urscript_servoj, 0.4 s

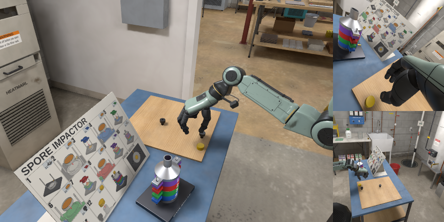R joints -20 -6 111 25 -77 -43, 432 233 906, 1 1 -100, 46 89 1, 39, tips 20 27 149, 31 85 150, 8 85 150, -14 48 80. Torso joints 778. Base. Camera -191 699 1520, 72 -39 -57, -46 -89 3
servoj([-0.3461, -0.1105, 1.9383, 0.4424, -1.3383, -0.7468])
rq_move(170)
set_thumb([0.020, 0.027, 0.149])
set_index([0.031, 0.085, 0.150])
set_middle([0.008, 0.085, 0.150])
set_ring([-0.014, 0.048, 0.080])
set_torso([0.778])
set_base([0.000, 0.000, 0.0000])

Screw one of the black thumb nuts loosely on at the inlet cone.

servoj([-0.1300, -0.0774, 1.8144, 0.5418, -1.3770, -1.0125])
rq_move(169)
set_middle([0.009, 0.085, 0.150])
set_ring([-0.014, 0.048, 0.079])
set_base([0.000, 0.000, 0.0004])
